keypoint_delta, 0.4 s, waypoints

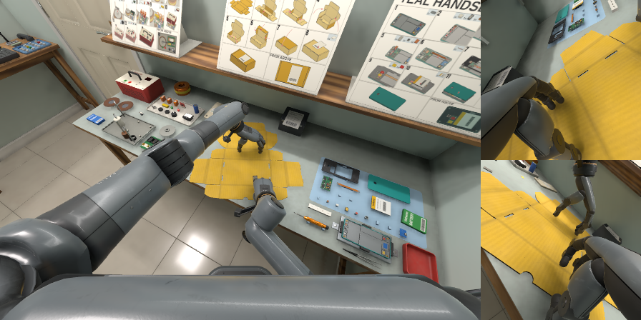R 70 654 301, 2 99 16, 3 -16 99, 28, tips 18 15 108, 27 77 109, 6 44 75, -13 40 67. L 44 644 520, -2 100 0, -100 -2 -5, 77, tips 17 0 124, 28 -93 125, 6 -94 125, -17 -94 121. Base. Head 0 54. Camera 1471, 0 81 58, 100 0 0

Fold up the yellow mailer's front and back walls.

R500500500500500496500499505t500500500i500501500m500500500r500499500 L500502500494500500503501501t500500500i500500500m500500500r500500500 B500500500
